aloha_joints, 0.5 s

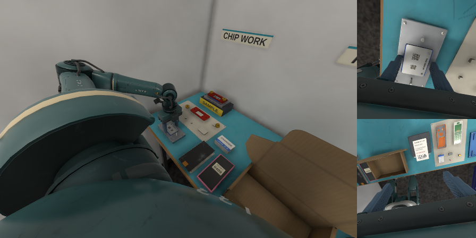R joints 156 47 -126 100 -47 101 -136, 372 -256 406, 0 0 -100, 0 -100 0, 110. L joints 86 93 -106 119 -100 72 -63, 313 426 34, 0 0 -100, 100 0 0, 60. Torso joints 370. Base. Head 52 44. Camera 80 65 501, 45 57 -69, 79 -62 0
[1.498, 1.626, -1.857, 2.076, -1.745, 1.254, -1.098, 0.55, 2.728, 0.826, -2.193, 1.752, -0.822, 1.768, -2.381, 1.00, 0.370, 0.000, 0.000, 0.000, 0.906, 0.761]

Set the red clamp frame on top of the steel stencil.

[1.505, 1.417, -1.789, 1.847, -1.658, 1.299, -1.131, 0.60, 2.728, 0.826, -2.193, 1.752, -0.822, 1.768, -2.381, 1.00, 0.370, 0.000, 0.000, 0.000, 0.904, 0.761]
